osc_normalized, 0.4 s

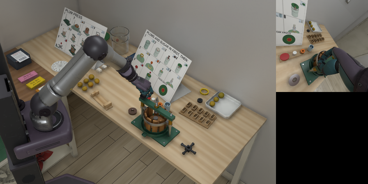R 584 77 189, 1 1 -100, 83 -55 0, 0, tips 26 50 116, 23 57 123, 9 68 126, -10 43 56, -22 41 51. Base. Camera 6 -1049 1391, 32 66 -68, 90 -43 1

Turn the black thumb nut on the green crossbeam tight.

[-0.004, -0.002, 0.000, -0.002, -0.005, -0.296, 1.00, -0.035, 0.010, 0.002, 0.000, -0.033, -0.010, 0.000, 0.007, 0.015, 0.000, 0.000, 0.000, 0.000, 0.000, 0.000, 0.000, 0.000, 0.000]
